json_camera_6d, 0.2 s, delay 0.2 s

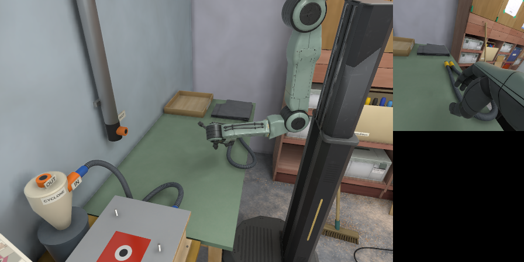R 130 70 1323, -14 57 81, 79 -43 44, 46, tips 19 24 148, 31 89 150, 8 89 150, -13 48 79. Base. Camera 838, -1 -86 -52
{"arm": {"position": [0.130, 0.070, 1.323], "rotation": [-0.599, -0.702, 0.385, 0.788, -0.433, 0.437], "gripper": 0.046, "thumb": [0.019, 0.024, 0.148], "index": [0.031, 0.089, 0.150], "middle": [0.008, 0.089, 0.150], "ring": [-0.013, 0.048, 0.079]}, "base": [0.000, 0.000, 0.000]}

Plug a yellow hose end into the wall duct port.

{"arm": {"position": [0.177, 0.038, 1.390], "rotation": [-0.344, -0.785, 0.515, 0.939, -0.273, 0.211], "gripper": 0.046, "thumb": [0.019, 0.024, 0.148], "index": [0.031, 0.089, 0.150], "middle": [0.008, 0.089, 0.150], "ring": [-0.013, 0.048, 0.079]}, "base": [0.000, 0.000, 0.000]}
